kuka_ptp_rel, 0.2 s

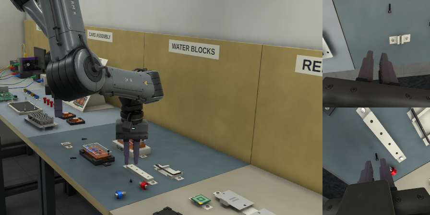R joints -5 25 -22 97 -70 -67 35, 293 -209 70, 0 0 -100, 86 -51 0, 18. L joints 55 54 -112 114 -48 -37 -59, 250 254 112, 0 0 -100, -32 -95 0, 16. Torso joints 646. Base. Camera -278 -1084 505, 59 76 -25, 79 -61 3

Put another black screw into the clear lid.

R: PTP_REL {A1 1.16, A2 1.07, A3 -4.30, A4 -3.57, A5 8.89, A6 2.38, A7 -5.07}
R: GRIP(12.5)
L: PTP_REL {A1 -0.75, A2 -1.73, A3 1.41, A4 0.31, A5 -2.13, A6 -1.04, A7 17.04}
